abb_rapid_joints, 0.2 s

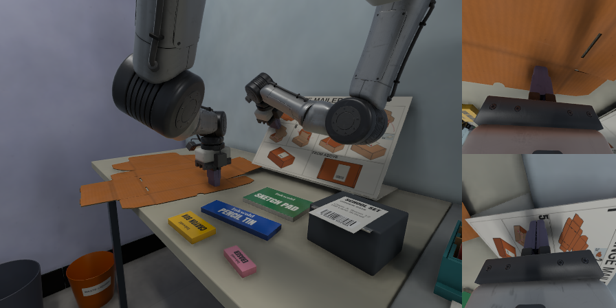R joints 5 -6 6 106 -48 -93 -16, 439 -358 166, 11 -68 -73, -7 -73 68, 0. L joints 30 -1 -63 64 28 -80 49, 439 -63 15, 0 -4 -100, -11 -99 4, 0. Torso joints 499. Base. Camera -85 368 260, 70 -67 -23, -69 -72 1
T_ROB_R: MoveAbsJ [4.9,-6.5,6.5,105.7,-48.3,-92.9,-15.6], vmax, fine, tool0;
T_ROB_R: g_MoveTo 0.0;
T_ROB_L: MoveAbsJ [30.4,-1.3,-62.6,64.4,27.6,-79.9,48.6], vmax, fine, tool0;
T_ROB_L: g_MoveTo 0.0;
Set_torso [499.3];
Set_base [0.0,0.0,0.0];

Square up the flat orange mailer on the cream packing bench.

T_ROB_R: MoveAbsJ [3.9,-6.0,7.1,105.6,-47.2,-91.6,-15.3], vmax, fine, tool0;
T_ROB_R: g_MoveTo 5.0;
T_ROB_L: MoveAbsJ [29.4,0.6,-63.1,65.0,26.9,-80.0,48.4], vmax, fine, tool0;
T_ROB_L: g_MoveTo 5.0;
Set_torso [497.8];
